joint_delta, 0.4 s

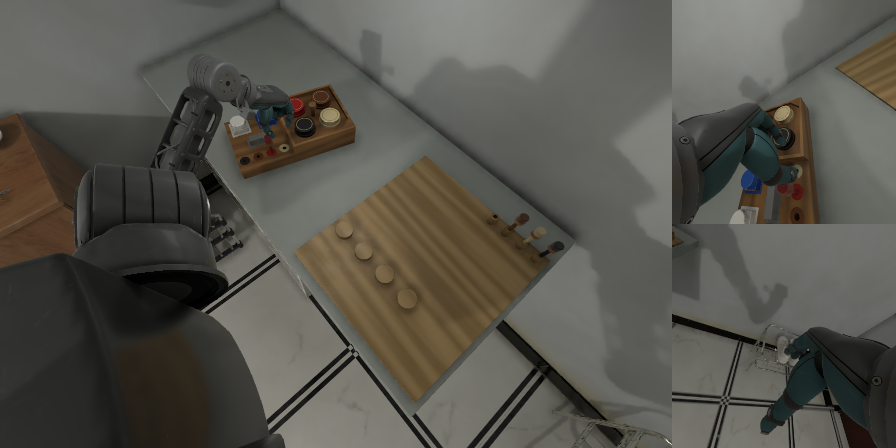R joints -54 54 47 131 58 -57 14, 367 -465 928, 0 0 -100, 100 0 0, 96, tips 15 -12 123, 21 106 124, 4 106 125, -13 107 122. L joints -32 17 68 123 51 -82 -12, 215 632 921, 0 -1 -100, -88 -47 0, 23, tips 15 -20 124, 15 -73 125, 6 -43 74, -10 -40 66. Torso joints 358. Base. Head 72 64. Camera 179 59 1501, 14 42 -90, 95 -31 0

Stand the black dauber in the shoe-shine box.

Rt500500500i500500500m500500500r500500500 L527546388531523493474501t500501500i500500500m500500500r500500500 B500500500 E499500
